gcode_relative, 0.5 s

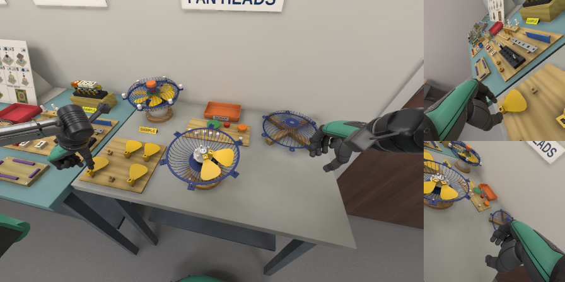R 427 -174 172, 0 0 -100, 90 43 0, 30, tips 15 24 125, 21 69 126, 4 70 126, -12 70 122, -27 72 109. L 344 489 66, -5 -1 -100, -1 -100 1, 11, tips 15 -28 124, 16 -66 125, 6 -43 74, -10 -40 66, -22 -39 60. Base. Head 13 42. Camera 110 19 512, 68 17 -72, 22 -97 -1

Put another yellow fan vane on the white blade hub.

T1 G91 G1 X0.0 Y0.0 Z0.0 A0.0 B0.0 C0.0 S30.1
T2 G91 G1 X0.3 Y0.4 Z-8.3 A0.0 B0.2 C0.8 S11.5
